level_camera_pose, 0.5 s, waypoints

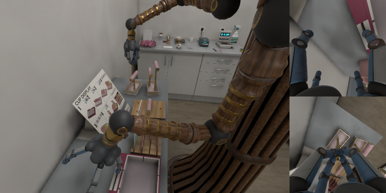R -96 474 1197, 0 100 0, 92 0 -40, 7, tips 0 -12 179, 13 0 179, 0 15 179, -13 0 179. L -203 602 361, -47 88 -2, 88 47 10, 195, tips 0 110 179, 110 0 179, 0 -110 179, -110 0 179. Base. Camera 719, 1 56 83, 100 -2 0
R476618549500600500592500460007t500500500i500500500m500500500r500500500 L449650340453588498588547510195t500500500i500500500m500500500r500500500 B500500500

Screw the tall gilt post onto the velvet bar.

R476624549500600500592500460000t500515491i476500485m500478487r523500485
